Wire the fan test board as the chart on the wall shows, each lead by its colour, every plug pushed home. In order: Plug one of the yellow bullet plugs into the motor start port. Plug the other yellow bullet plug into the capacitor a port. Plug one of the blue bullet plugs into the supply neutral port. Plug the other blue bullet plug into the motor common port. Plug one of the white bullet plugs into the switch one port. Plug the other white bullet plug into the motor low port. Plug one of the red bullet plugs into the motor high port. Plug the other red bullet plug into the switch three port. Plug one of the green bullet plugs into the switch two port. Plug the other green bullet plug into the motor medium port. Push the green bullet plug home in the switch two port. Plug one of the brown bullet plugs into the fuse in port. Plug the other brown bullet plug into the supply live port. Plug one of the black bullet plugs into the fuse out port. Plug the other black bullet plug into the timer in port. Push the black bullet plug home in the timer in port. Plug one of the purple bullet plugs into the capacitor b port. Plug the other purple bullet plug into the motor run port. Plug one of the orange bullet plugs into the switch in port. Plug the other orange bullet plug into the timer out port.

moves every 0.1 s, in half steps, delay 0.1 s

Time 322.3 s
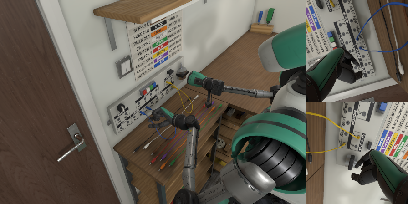C540 R545664494516540590406479526008t515531625i515563625m506543574r490541566l479539559e643668445 L480676423406534491515515402007t515469624i515437626m507456574r490460566l478461559e516669319

R518512525499524513500 L495514485523472508500e522514518
R515524525497526509500 L495516485523470505500
R511542524492524503500 L491522486518468498500
R506556522486522498500 L487524490513468493500
R503564520483520492500 L486528495501470484500
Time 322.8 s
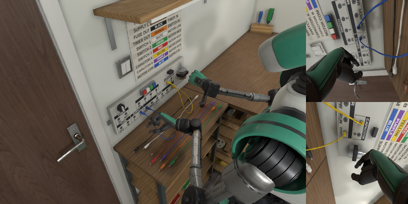C540 R550672501532546583416474547008t515531625i515563625m506543574r490541566l479539559e637671441 L478681418410535472540534415007t515469624i515437626m507456574r490460566l478461559e523673326

R501570517481518488500 L484532499492474476500
R496572516480516486500 L483532501489478471500
R496572516481514488500 L482532502489478471500
R496566513486512492500 L482538502488478472500
R496560510490512496500 L483544503491480475500
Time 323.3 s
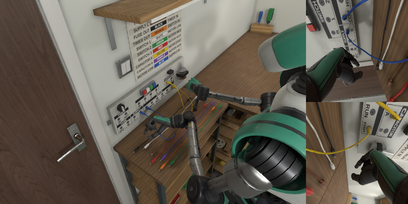C540 R550689505548553569422491562008t515531625i515563625m506543574r490541566l479539559e628673439 L475690417427549452562519424007t515469624i515437626m507456574r490460566l478461559e526673336

R496548507494508500500e482498499 L487546505497484483500
R497534503499504501500 L493544504501488493500
R499516501 L497526503
hold
L500500500
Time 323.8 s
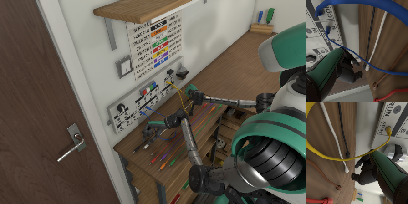C540 R550701506554556563426495567008t515531625i515563625m506543574r490541566l479539559e624673438 L473701417441556441574507433007t515469624i515437626m507456574r490460566l478461559e529672344

hold
hold
hold
hold
R501514499500498500500 L500512500500498500500
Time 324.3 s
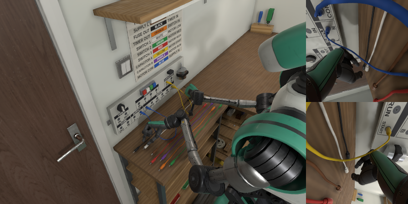C540 R550701506554556563426495567008t515531625i515563625m506543574r490541566l479539559e624673438 L473701417441556442573507432007t515469624i515437626m507456574r490460566l478461559e529672344

R501528499500496500500 L501526501
R503532500 L501530501500498500500
R501526501500498500500 L500526500500498500500
R500522500499498501500 L500522500
R499518499 L500516500
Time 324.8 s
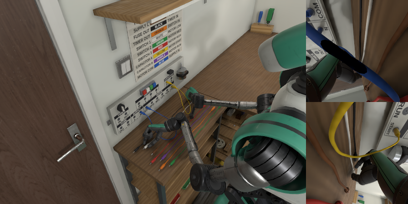C540 R550708506552556564425495565008t514531625i515563625m506543574r490541566l479539559e625674437 L473708418442556441575507434007t514469624i515437626m507456574r490460566l478461559e531672346

L500510500
R500506500t503500500
Ri500499500 Lt504501501i500500499
Rt504499500
Rt504503500i501497500 Lt504499501i501504500
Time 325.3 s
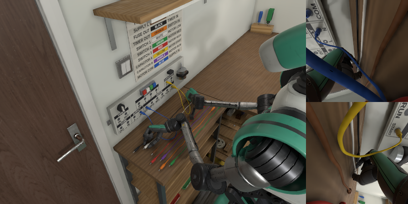C540 R550708506552556565424494565007t512531624i515563625m506543574r490541566l479539559e624674436 L473708418442556441575508434007t512469624i515437625m507456574r490460566l478461559e531672346

Rt503505500i501495500 Lt503496500
Lt503495500i500505500
Rt503506500i501493500 Lt503494500i501507500
R501506501499500499500t502505500i501492499 Lt503495500i501508499
Rt502506500i501491499 Lt502495500i501509499
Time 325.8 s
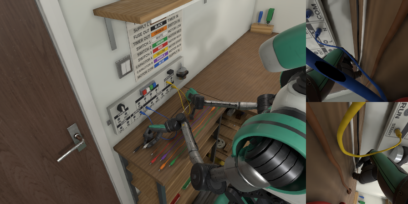C540 R549708506551556565424494565002t513535625i515561627m506543574r490541566l479539559e624674437 L473708418441556441574508434002t512465625i515440627m507456574r490460566l478461559e531672346

Rt502502500i501493499 Lt503496499i501508498
Rt503506498i502490497m500500499 Lt503492497i502512496m500500498r500500498l501500499
Rt503511496i503486495m500500497r500500497l500500497 Lt504487495i503516494m500500497r500500497l501500497
Rt503514495i503484494l501500497 Lm500500497
Rm500500497r500500497 Lt503487496i503517494m500500497r500500497l501500497
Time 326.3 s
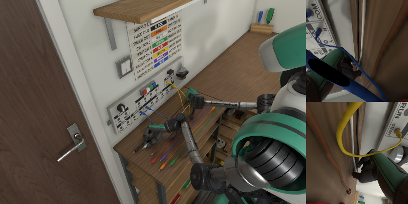C540 R549708506551556565424494565000t514537624i516559627m506544572r490541564l478539558e624674437 L473708418441556441574508434000t513463624i516441627m507456572r490460564l479461557e531672346

Ri502483494m500500497r500500497l501501498 Lm500500497r500500497
Ri503483494m500500497l501501498 Lm500500497l500500498
R501504499m500500497r500500497l500500498 L501504496m500500497r500500497l500500498
R501496499m500500497r500500497l500500498 L501498496
R504480496 L504480496m500500497r500499497l500499498
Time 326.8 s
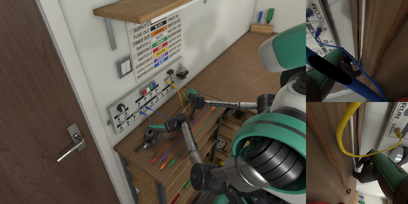C540 R550708506551556565424494565000t514537624i516559626m506544568r491541560l479540554e624674437 L473708418442556441574508434000t513463624i516442627m507456568r490460560l479460554e531672346

R510460487500498497500m500500497r499501497l500501498 L513460493499502499500
R527444468500488497500t501509497i501488496m500500497l500501498 L533444476496510499500t502491497i502512496m500500497r500499498l500499498e490510458
R548440449500480494500t501508498i501490497m500501498 L555440456494520500500t501492498i501510497m500499498r500499499l500499499
R563452436501472493500t501508498i501491498r500501500l500501500 L571450446492528500500t501493498i501509497m500499499r499498500
R570468431501466490500t502510497i502490497 L576466443489534500500t501491498i501510497
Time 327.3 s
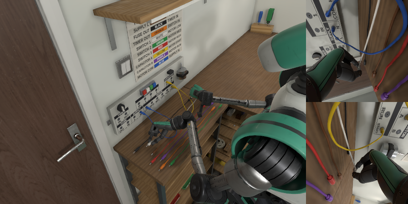C540 R557696498546555570418497556000t514536625i516558626m507544564r490541557l478541552e635674437 L481696412436555446567505426001t514465624i516442626m507455564r490459557l478459552e529675337

R567480431500464489500t502511496i502489496r500501500e622464508 L576478445487536499500t501489497i502511496r500499500
R557482436500464489500t502512496i502487496r500501499 L568482451487536499500t501488497i502512496r500500499
R538480448500464489500t501513496i502486496m500500499l500500499 L551480469487536499500t501487496i502514495m500500499
R516476463501464490500t501515495i502485495 L536474488487538499500t502486495r500499499
R494472478501466490500 L517466511487538499500i503514495
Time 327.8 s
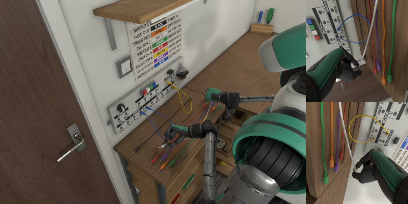C540 R570690483524551583403504525000t514536624i516558627m507545563r490543556l478542551e664664439 L497689401421550465538497408001t513465625i516443626m507455564r490458557l478459552e529676314

R476468488500466492500t502514496 L505462527487536499500l500499499e465482497
R466464495500466492500t502510497i502489496 L498458534489536498500
R465462497500468492500t502512497i502488496 L497458535490538499500
R466462495500468492500t502513496i502487496 L495456537490538499500
R466462495500466492500t502516495i503486495 L496458540490538499500
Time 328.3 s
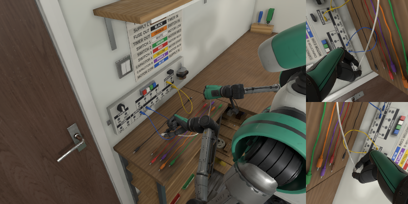C540 R561680480499549587401513491000t514536625i516558626m507545563r490543556l478542551e669653449 L498678411413549491501484401000t513464624i517443626m507455563r490457556l478458551e518670313

R462464497500466492500 L494460544490538499500
R456466497500466492500t501514495i502486495 L493464548489538498500
R450470497500468492500 L492466553489536498500
R448470497500468492500 L492468558490536499500
R443472496500466492500 L491470565490538499500
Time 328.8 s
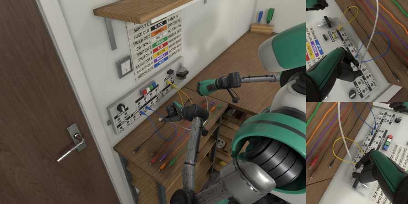C540 R548671478476550583410521462000t513536625i516557626m507545563r490543556l478542551e663647457 L496668425415550516468475409000t513464624i517443626m507455563r490457556l478458551e509664320

R440472496500466492500 L489472570491538497500
R438474496498466493500 L488476571491538497500
R435476496498466493500 L482482571490536499500
R435476496500468492500 L465502572493526499500
R438478496500470492500 L448524569496516499500
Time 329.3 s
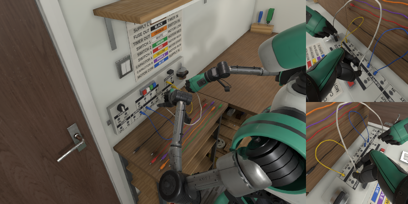C540 R532665477457552574426527438000t513536624i516557626m507545563r490543556l478542551e652646462 L493663443423553536442468425000t513464624i517443626m507455563r490457556l478458551e504657330

R450484497500476494500 L448526555
R466488498500484497500 L459514538
R484492499499492499500 L477506519
Rt503511497i502490497
Rt502507498i501493498m500500501 Lt503489497i500513496
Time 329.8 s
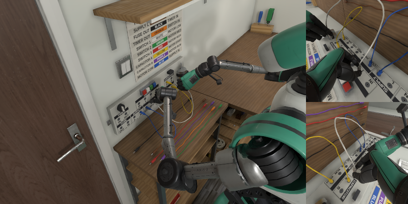C540 R522662476448554566438530427000t513536624i516557626m507545563r490543556l478542551e641645465 L483667454425554539439467428000t513464624i517443626m507455563r490457556l478458551e503653339

Rt502508498m500500502r500500501l501500501 Lt503492498i500509497
Rr500499502l501499502 Lt503493498i500508497m500500501r500501501l501501501
Rm500500502 Lm500501502l501501502
Lt500492498i501507498r500501502
Lm500500502l500501502
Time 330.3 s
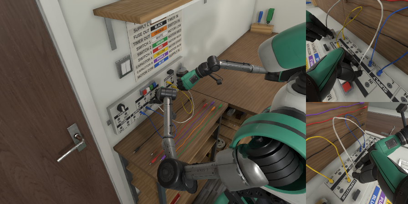C540 R522662476448554566438530427001t514535625i516558626m507545565r490542558l479541553e641645465 L483667454425554539439467428001t515465625i516443626m507456565r490458558l479459552e503653339

hold
hold
hold
L493500507500502497500
L485498516500504497500
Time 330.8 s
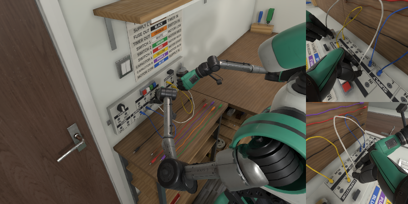C540 R522662476448554566438530427001t514535625i516558626m507545566r490542558l479541553e641645465 L483667455426554540438468428001t515465625i516442626m507455566r490458559l478460553e503653339

L485498516
L490500510500502500500
L496500504
Lt499493498i501509497
hold
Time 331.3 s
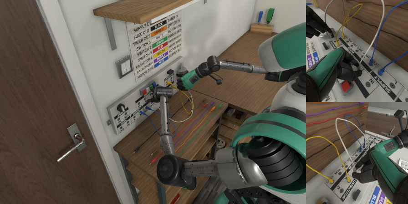C540 R522662476448554566438530427001t514535625i516558626m507545566r490542558l479541553e641645465 L480667457427555541437468430001t514465625i516442626m507455566r490458559l478460553e503652341

hold
hold
hold
hold
Lt500488496i502512496r500500501
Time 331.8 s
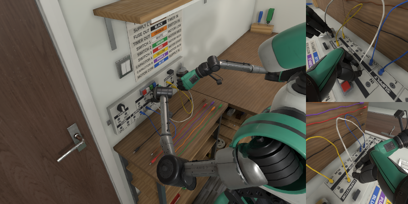C540 R522662476448554566438530427001t514535625i516558626m507545566r490542558l479541553e641645465 L480667457427555541437468429001t514465625i516443626m507455566r490458559l478460553e503652341

Rt500509498m500499501r500500501l500500501 L499500501499500501500t501482494i503518494r499500500
L496498504494502503500t501481493i503519493m500500498r500500498l500499499
L490498507490506505500l500499498
R500500500 L482498510489508506500t501480492i504521491m500500498r500499498
L479500513489508506500t502476490i505524489
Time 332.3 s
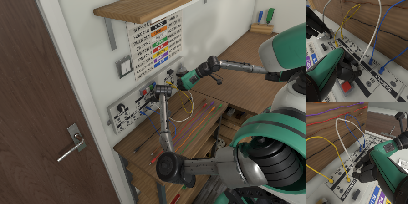C540 R522662476448554566438530427000t513536625i516558627m507544567r490542559l478541554e641645465 L479667458427555540436463433000t514464624i516443626m507455564r490458557l478459552e502650343

L478500515493506504500t502473489i505527487m500500499
L478500515496502504500t502470487i506530485r500500499
L479500513t502467484i507533482
L483500509499500501500t502464482i507536479
Lt504465482i507537479
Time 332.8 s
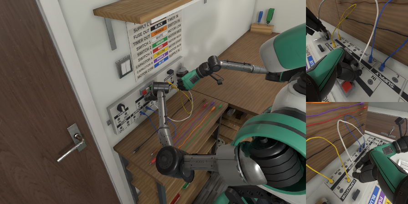C540 R522662475448554566438530428000t513536625i516558627m507544567r490542559l478541554e641645465 L478667460426555540435458437000t515463624i516443626m507455563r490457556l478459551e502647347

hold
L485502508t503473488i505529486
L489500503t500491497i501511496
L494500500t499501500i499500500
L497500497t499502500i500499500
R497500497 L503500494t499502500i500499500
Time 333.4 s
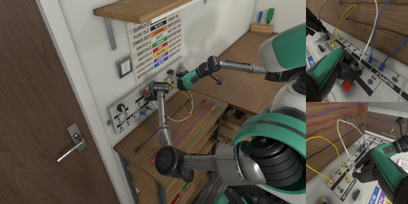C540 R522662476448554566438530427000t513536625i516558627m507544567r490542559l478541554e641645465 L478667460426555540435457438002t515465624i516441627m507455563r490457556l478459551e502647346

R490498485 L518496481t500502500i500499499
R482502472 L536488465501498499500t500505500i499495499m500500502r500501501l500501501
R472522474 L548470449503492500500t500504500m500501505r500501504l501501504
R467546485501498499500 L549458436506482500500t500502500i500497499m500501504l500501503
R470564502 L535468431507472498500i500500499m499502505r500501507l501502503
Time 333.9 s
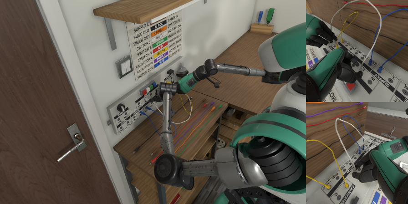C540 R516667471448554566438530427000t513536625i516558627m507544567r490542559l478541554e635649464 L486661449424554537439459432009t515469624i515436626m507456567r490458559l478460554e501650338

R474570516501500501500t501510497i501491497 L515488429510466498500i500501500m499502504r500501505l501501504
R474566525t502511496i502490497m500501499r500501499l500500499 L496508431510464498500m500501504r500501505
R473550526t502512496i502488496m500501498r500501498l500501498 L485520437508466500500m500500502r500500502l500499503
R474528525t501513496i502487496m500500497 L483522451506472500500i500501500m500499502l500500502
R477510522t501514495i502486495m500500497r500501498l500501498 L488518466506480500500r500500501
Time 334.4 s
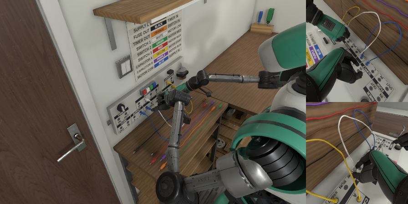C540 R509682477448554567438530427000t513537625i516558626m507545565r490543558l478541552e630653461 L486663431417553517461467414007t515469624i515436626m506458572r490459565l479461559e502656326

R486502512t501513496i502487496 L495510482503488500500m500499502
Rt502509497i502491497
Rt501507498i501492498m500500501r500499501l501499501
Rm500500502 L500498500
R499500501t501508498m500500503r500499502l501499502
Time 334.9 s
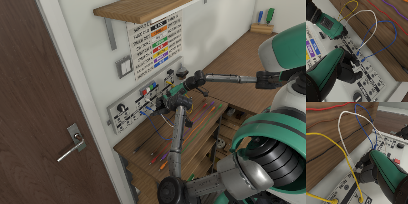C540 R507682478448554567438530427000t513536625i516559627m507544564r490542557l478541552e628653461 L485664429416552514465468412008t515469624i515437626m507457574r490460566l479461560e503656324

R493500507
R489500512
R488500513
R489500512
R492498509
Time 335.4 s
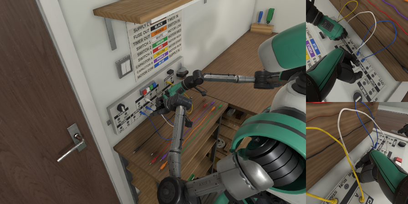C540 R504682481448554566438530427000t513536625i516559627m507545566r490542559l479541553e625652461 L485664429416552514465468412008t515469624i515437626m507457574r490460566l479461560e502656324

R495498506
R497498503
hold
hold
Rt502513496i502488496
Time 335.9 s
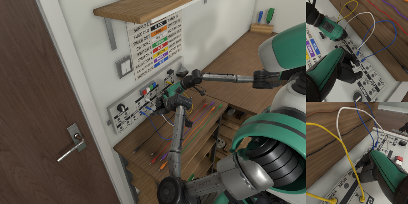C540 R503682482448554566438530427000t513536625i516559627m507545566r490542559l479541553e624652461 L485664429416552514465468412008t515469624i515437626m507457574r490460566l479461560e502656324

R497500500500502500500t503518493i503482493
R493500504504502496500t503519493i504481493m500500498r499500499l500501499
R489498509505500491500t503519493r499501498
R486498515507496490500t503521492i503479492m500500498l500501498
R484500517507494490500t503524490i501476489r500501498
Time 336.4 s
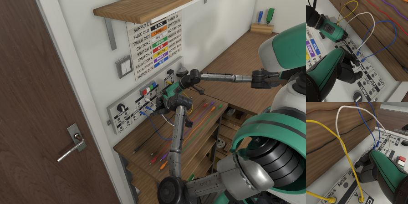C540 R502682483450554568439535428000t514537624i519558627m507545564r490543557l478541552e622651461 L485664429416552514465468412008t515469624i515437626m507457574r490460566l479461560e503656324

R484502517507494493500t503527488i502472487m500500499
R484498520504496496500t504530486i505469484
R485500519t504533484i505466482
Rt505535481i506463479
Rt505535482i507462478
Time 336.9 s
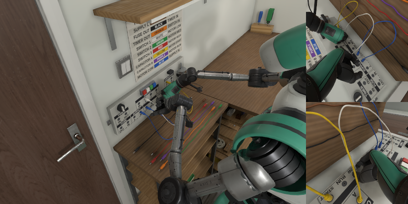C540 R500682484451555568445540427000t514538624i517558626m507545563r490543556l478542551e617649461 L485664428416552514465468412008t515469624i515437626m507457574r490460566l479461560e503656324

hold
R490500513t504527488i505470486
R495500509t501510497i501489497
R497500503t500499500i500501500
R500500500i500501500
R504500496t500498500i500501500
R519496482i500501499 L501504493504496501500
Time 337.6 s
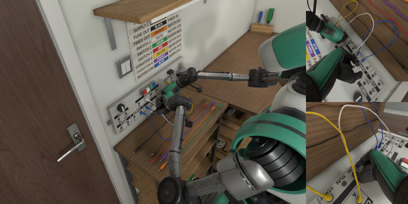C540 R500682484450554568444540427001t514536624i516560627m507545563r490543556l478542551e618649462 L485664429416552514465468412008t515469624i515437626m507457574r490460566l479461560e502656324

R536486468501502501500t500495500i499505499m500500502r500499501l500499501 L501506484510490504500
R551462460502512504500t501495500i499505499m500499505r500500503l500500503 L502508477516484507500
R557442460499522507500t501496500i499502499m500499504r500498506l500499503 L502510472520480508500
R557440466500530511500m499499507r500499503l501498506 L502514469522478509500
R554452477500534514500i500498500r500497504 L501514470522478509500
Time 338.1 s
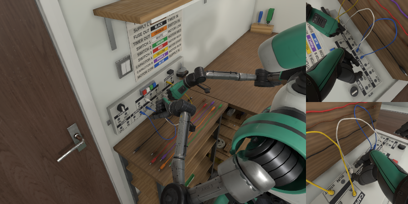C540 R511675477454552572437538432008t515531624i515565626m507544567r490542559l478541553e628650462 L485666424413548510476476406008t515469624i515437626m507457574r490460566l479461560e505660319

R553478490501534517500m500500505r500498504l500500503 L499514469523478511500
R552500500503534520500l500500502 L499514469523478511500
R552512503505534521500m500501502r500500502 L501514470522478509500
R550514503505534521500r500501501 L501512470522476509500
R550516506503534520500r500501501 L501514470522476509500
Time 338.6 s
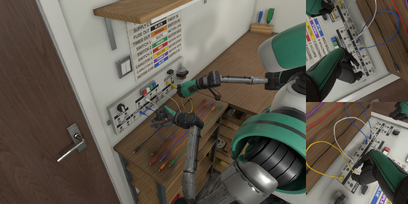C540 R527670475473544585412525459008t515531624i516563626m506544574r490539565l478539559e643656457 L484670415408538499500498400008t515469624i515437626m507457574r490460566l479461560e513666309

R550518506503532520500 L501514470522478509500
R550518506505532521500 L498514470522478509500
R550516506505532521500 L498514470522476509500
R548516504503534520500 L499516469520474508500
R547518506503534520500 L498518470520474505500
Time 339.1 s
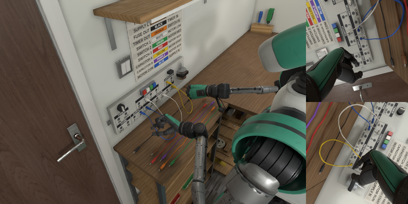C540 R540674477490539591402509485008t515531624i516563626m506544574r490540566l478539559e651662450 L484673407406532488518517403008t515469624i515437626m507457574r490460566l479461560e519670306

R543522507502536516500 L496524472516472501500
R537524507500536514500 L496528475511470494500
R530526509496536513500 L495532479505470489500
R526528511493536510500 L494534483501472484500
R520532511492538506500 L493534487497474480500
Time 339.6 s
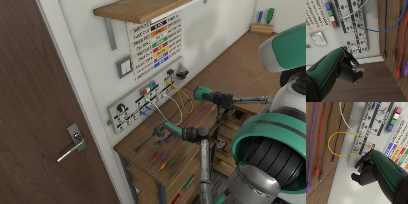C540 R552680479514540591402494518008t515531624i516563626m506544574r490540566l478539559e653669441 L484680399413537468543528414008t515469624i515437626m507457574r490460566l479461560e527675309

R514534511490538505500 L493532490494476478500
R510534510487536505500 L491534492494478478500
R509536511486536503500 L491536492495478476500e510506534
R509540514486536503500 L493540493495478479500
R507546513489532503500 L493546496497480483500
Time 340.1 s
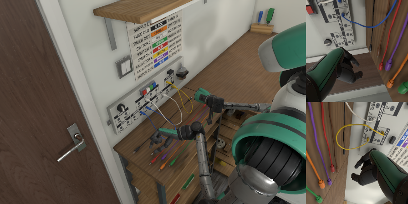C540 R558691482543551574416494554008t515531624i516563626m506544574r490540566l478539559e640676432 L482691395433552447567512427008t515469624i515437626m507457574r490460566l479461560e532678319

R503548508493524504500 L493546499500486492500
R497544506497516503500 L494538503503490497500
R497526503 L497522503501496499500
hold
R500500500
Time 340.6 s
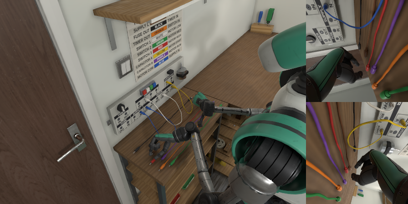C540 R558701484554556563426495567008t515531624i516563626m506544574r490540566l478539559e635678428 L481701395442556441575507434008t515469624i515437626m507457574r490460566l479461560e534679322

hold
R500502500 L501502499
R503514500 L503512500500498500500
R503526500500498503500 L503524500
R503530500 L503528503500498500500
R503528500500498500500 L501526501
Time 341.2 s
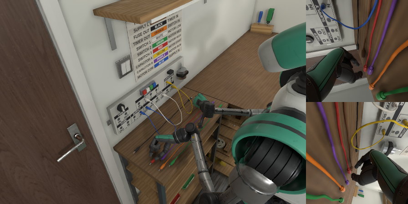C540 R558704484553556564426494567008t515531624i516563626m506544574r490540566l478539559e636678428 L481704395442556440575507434008t515469624i515437626m507457574r490460566l479461560e535679322

R501524499 L501522501
R500518500 L500518500
Rt501500500
hold
R501508501t504500501
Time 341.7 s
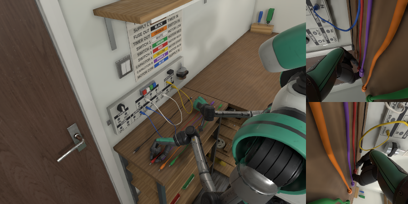C540 R559708483552556565425494566008t512531624i515563626m506544574r490540566l478539559e636678427 L482708395443556440575507435007t512468624i515437626m507457574r490460566l479461560e536679323

Lt504501501
Rt504502501i501497500 Lt503499501i500503500
Rt503506500i501494500 Lt503496501i501505500
Rt503506500 L499504499t503495500i501506500
Rt503508499i501492499 Lt503494500i501507500
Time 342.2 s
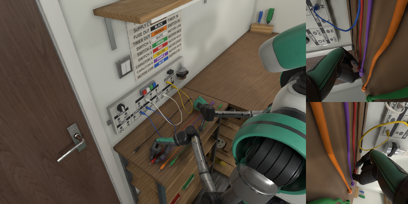C540 R559708483552556565425494566007t512532625i515563626m506544574r490540566l478539559e636678427 L482708395443556440575507435006t512468625i515438626m507457574r490460566l479461560e536679323

Rt502507500i501491499 Lt503493500i501508500
Rt502504500i501491499 Lt503498500i501506499
Rt502504498i501492497 Lt503494498i502508497r500500499
Rt503508496i502488495m500500497r500500498l501500498 Lt503490496i502512495m500500497r500500497l500500498
Rt504513495i503484494r500500497 Lt504485495i502513494l501500497
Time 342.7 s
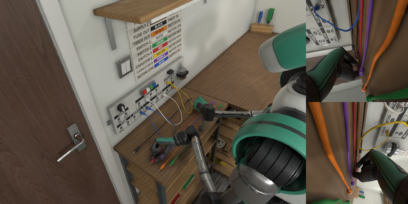C540 R558708484552556565425493566000t513537625i515560627m506544574r490540566l478539559e636678427 L482708395442556440575508435001t512465625i516443627m507457574r490460566l479461560e536679323

Rt503512496m500500497l501500497 Lm500500497r500500497
Rm500500497r500500497 Lt503485496i503517494m500500497r500500497l501499497
R503504500m500500497r500500497l501500498 L501502499m500500497r500500497
R503498500m500500497l500500498 L501494499
R504482496t502510497m500500497r500500497l500500498 L503478497m500500497r500500497l500500498
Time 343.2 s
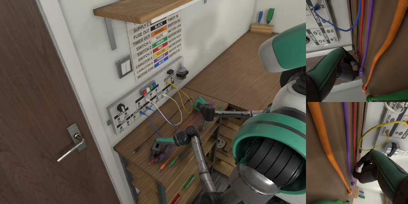C540 R558708484552556565425493566000t513538624i515560626m506544569r490540561l479539556e636678427 L482708395442556440575508435000t513463625i516441627m507457569r490460561l479460555e536679323

R505464491499496499500 L507462496500504500500t503487496i502515495m500500497l500500498
R511454483500484497500t501508498i501489497m500500497r500501497l500501498e533490515 L518454492497514500500t503490497i502511497m500500497r500499497l500500498
R518456475501474493500t501505499i500493498m500500497 L525456488492526500500t503492498i502509498m500499498l500499499
R522462471500468492500t502506498i501493498m500500498r500502499l500501499 L529462484490532499500m500499500r499498500
R523468470498464490500t502508497i502492497 L529468484490534499500t502491498i501510497e480488443
